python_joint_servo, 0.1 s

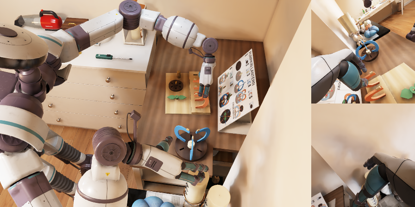R joints 68 48 -12 136 45 -106 104, 635 -257 526, 53 53 -66, 69 -72 -2, 119, tips 21 -14 152, 30 130 154, 6 130 155. L joints 108 50 -101 72 130 -68 -81, 776 311 173, 0 1 -100, 2 100 1, 22, tips 22 -37 153, 34 -79 155, 9 -79 154. Torso joints 502. Base. Camera 574 -627 1253, -4 62 -79, 100 3 -3
right.servo_j([1.187, 0.832, -0.202, 2.370, 0.778, -1.847, 1.810])
right.gripper.move(0.119)
right.move_thumb(0.021, -0.014, 0.152)
right.move_index(0.030, 0.130, 0.154)
right.move_middle(0.006, 0.130, 0.155)
left.servo_j([1.881, 0.865, -1.766, 1.251, 2.269, -1.181, -1.411])
left.gripper.move(0.022)
left.move_thumb(0.022, -0.037, 0.153)
left.move_index(0.034, -0.079, 0.155)
left.move_middle(0.009, -0.079, 0.154)
torso.move(0.502)
base.move(0.000, 0.000, 0.000)

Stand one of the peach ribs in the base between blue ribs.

left.servo_j([1.852, 0.861, -1.760, 1.245, 2.261, -1.160, -1.416])
left.gripper.move(0.017)
left.move_thumb(0.022, -0.041, 0.153)
left.move_index(0.034, -0.075, 0.155)
left.move_middle(0.009, -0.076, 0.154)
